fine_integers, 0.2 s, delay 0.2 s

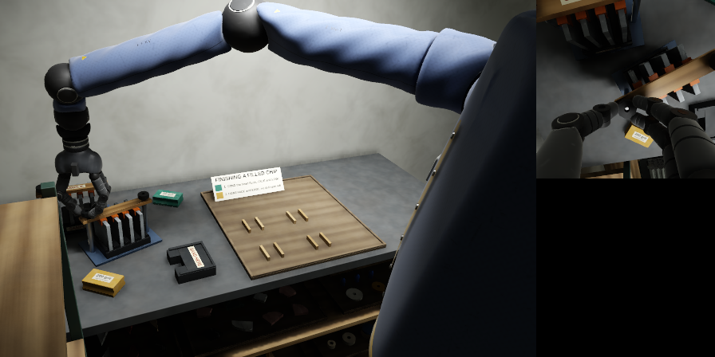R 997 -65 998, 0 1 -100, -79 -62 -1, 19, tips 0 -22 176, 15 20 177, -15 19 177. Camera 97 611 1654, 41 -78 -46, -87 -49 5
99733,-6501,99802,-28196,13668,-19,1888,0,-2164,17636,1517,2022,17743,-1517,1925,17692

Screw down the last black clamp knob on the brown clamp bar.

99858,-6827,99736,-19790,24264,7,409,0,-664,17036,1517,1001,17439,-1517,1142,17373
